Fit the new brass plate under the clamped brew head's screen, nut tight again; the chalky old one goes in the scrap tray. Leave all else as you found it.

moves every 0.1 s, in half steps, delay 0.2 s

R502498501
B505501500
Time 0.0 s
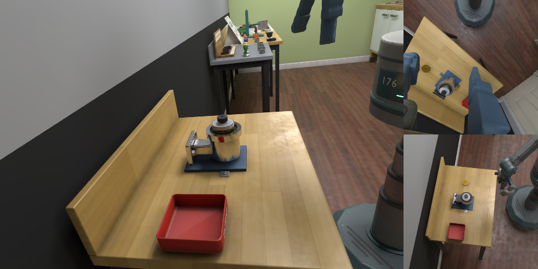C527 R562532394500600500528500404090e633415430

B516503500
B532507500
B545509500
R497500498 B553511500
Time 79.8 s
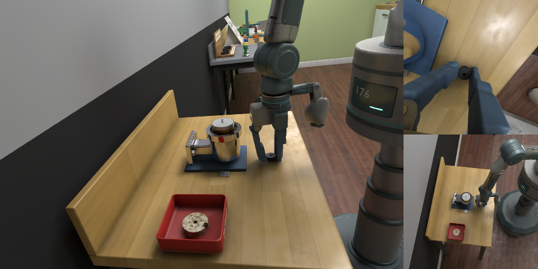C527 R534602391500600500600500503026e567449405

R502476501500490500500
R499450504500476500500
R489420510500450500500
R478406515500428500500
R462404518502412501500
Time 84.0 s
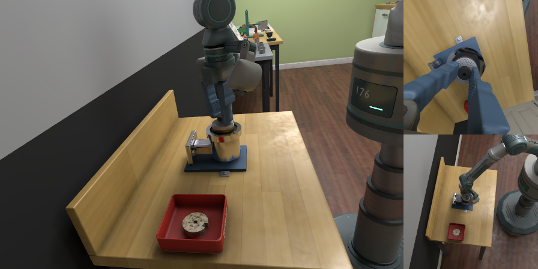C527 R504572396501600500547500412026e569442415

R486502500501628503500
R486502503501628503500
R488502507501628503500
R489502510501628503500
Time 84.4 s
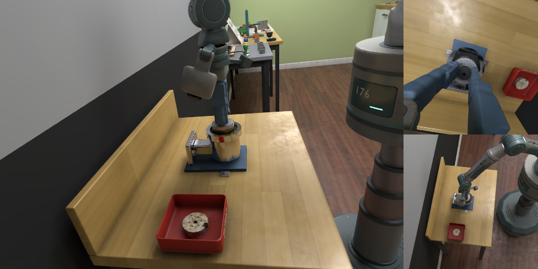C527 R501572396501600500461500408026e568443415

R492502512502628501500
R494502513502626501500
R497502515502626501500
R500502514500624500500
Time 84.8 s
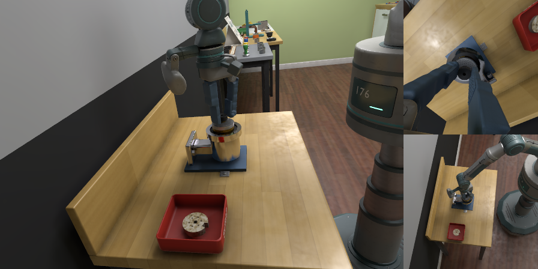C527 R499572398500600499404500473026e567444416

R504502512500604500500
R503502509502576501510
R501502506502542501509
R499502504500518500500
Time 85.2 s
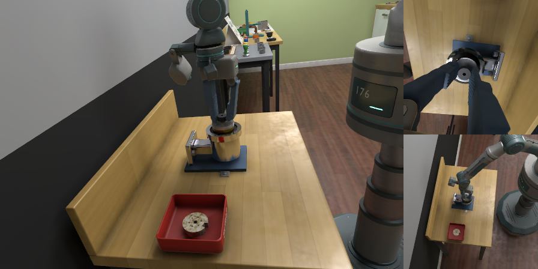C527 R499572400500600499410500543026e567443418

hold
hold
hold
hold
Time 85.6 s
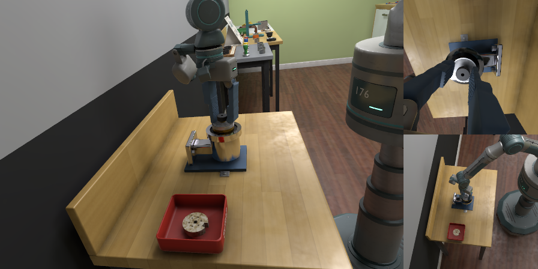C527 R499573400500600499414500551035e567443418

hold
hold
R499498494500452500500
R498498489500404500500
R498498484500378500500
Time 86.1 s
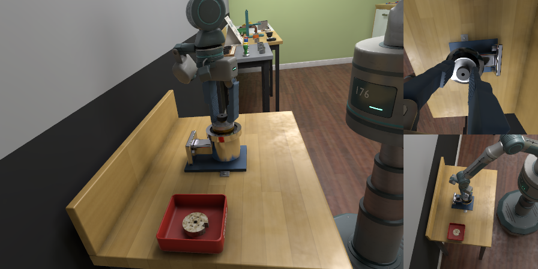C527 R499573400500600499409500541035e567443418

R503496485500376500500
R507496486500374500500
R512496486500374500500
R513496487500374500500
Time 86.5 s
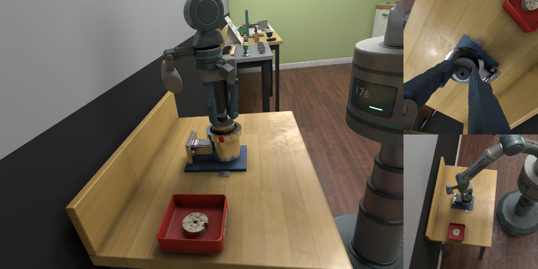C527 R499573397501600500410500456035e567444416

R514496490500374500500
R516498494500374500500
R520498499500374500500
R521496501500374500500
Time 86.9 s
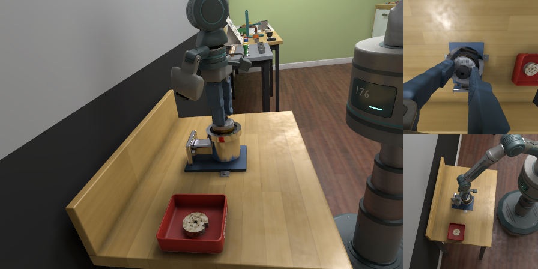C527 R501573395501600500477501403035e568443414

R518496505500374500500
R516498508501374498500
R514498512501374498500
R512496515500374500500
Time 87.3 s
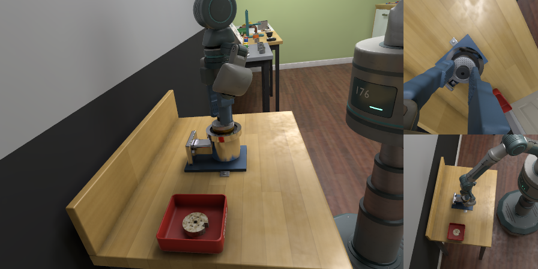C527 R504573395500600501562501421035e570441415

R508496517500374500500
R505496518500374500500
R502498518501374498500
R498498518501374498500
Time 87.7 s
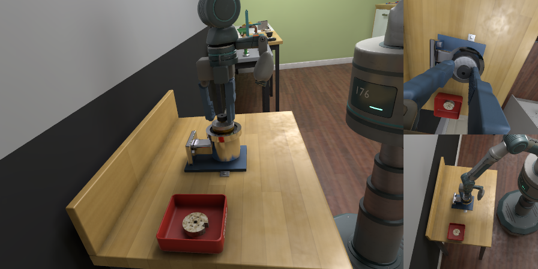C527 R506572398499600500600501499035e571440416

R493498514503374499500
R492498512502374501500
R489498510500378500500
R490498505500398500500
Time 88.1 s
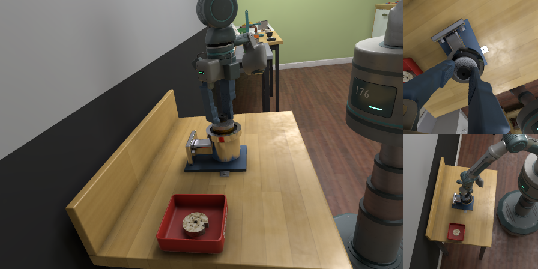C527 R504572401499600501564500577035e570440418

R493498500500424500466
R497496498502458501500
hold
hold
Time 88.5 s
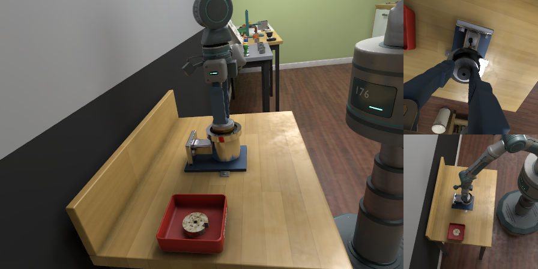C527 R503572402500600500513500599035e569441418

hold
hold
hold
hold
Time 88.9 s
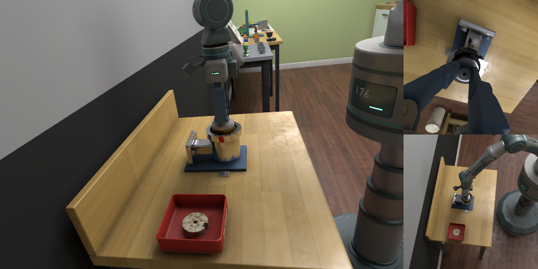C527 R502572402499600501512499599025e569441418

R506498499497548501500
R512498496497596501500
R513498494497622501500
R511498490497624501500
R509498489497626501500
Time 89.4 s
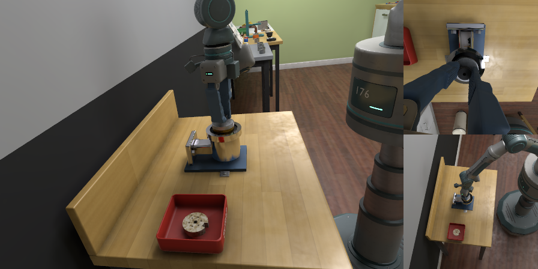C527 R504573401500600502561499579025e570440417

R506498487497628501500
R504498486498628503500
R502498487498626503500
R497498486498626503500
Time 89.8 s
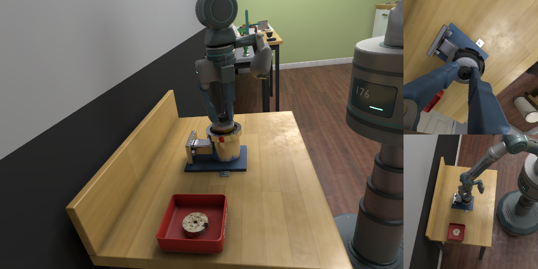C527 R505573399501600502600499501025e570441416

R496498488498626503500
R492498490498626503500
R491498492499626504500
R489498495501626503500
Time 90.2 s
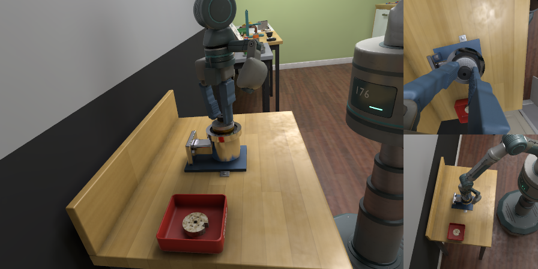C527 R504573396501600501564500423025e569442415

R488498497501626503500
R487498501501626503500
R488498504501628503500
R488498507501628503500
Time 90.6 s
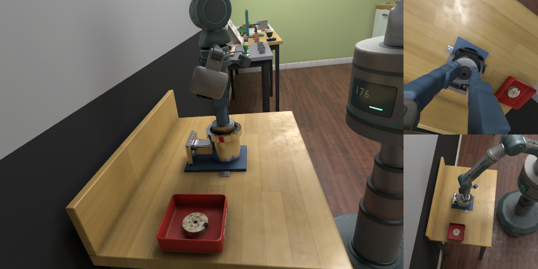C527 R502573395501600500480500402025e568443415

R490498508502626501500
R493498510502626501500
R495498511502626501500
R498498513502626501500
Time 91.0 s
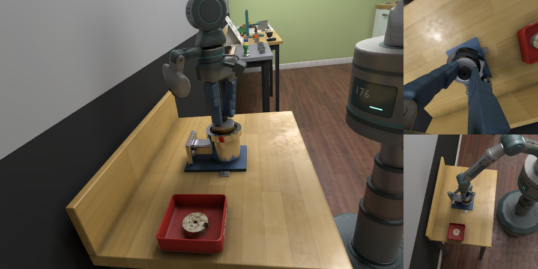C527 R499573397500600499411500455025e567444416

R501498513500622500500
R502498511500602500500
R505498508502576501510
R501498506502542501500
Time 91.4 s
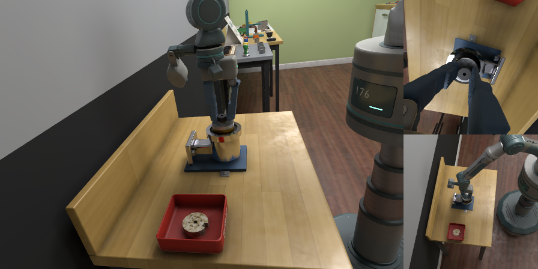C527 R499573400500600499406500535025e567443417

R498498503500516500500
hold
hold
hold
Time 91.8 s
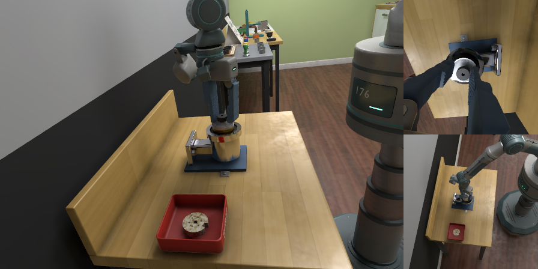C527 R499573400500600499415500552035e567443418

hold
hold
R501498496500452500500
R498498489500404500500
R498496484500378500500
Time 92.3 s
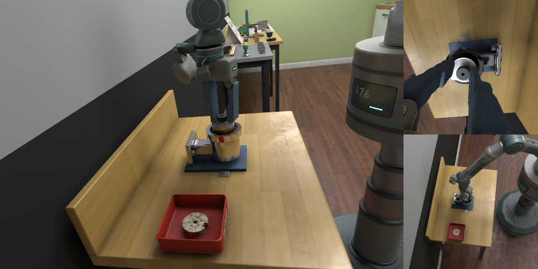C527 R499573400500600499410500543035e567443418

R504496483500376500500
R507496486500374500500
R512498486500372500500
R513498487500372500500
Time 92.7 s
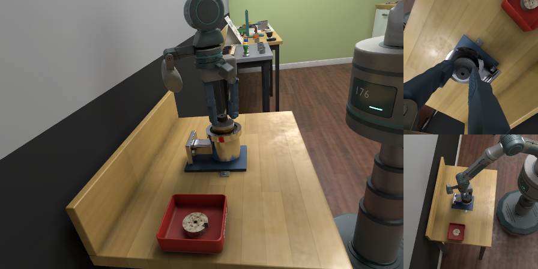C527 R499573397500600500409500458035e567444416

R515498491500374500500
R518496495500374500500
R518496498500374500500
R519496500500374500500
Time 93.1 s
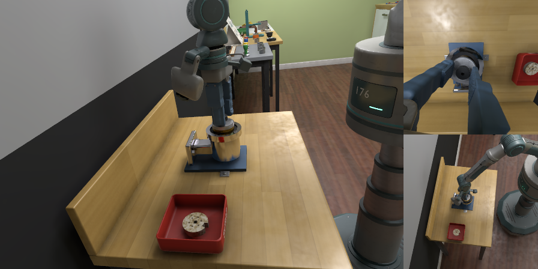C527 R501573395501600500476500403035e568443415

R518498505500374500500
R518498509501374498500
R514498512501374498500
R512498515501372498500
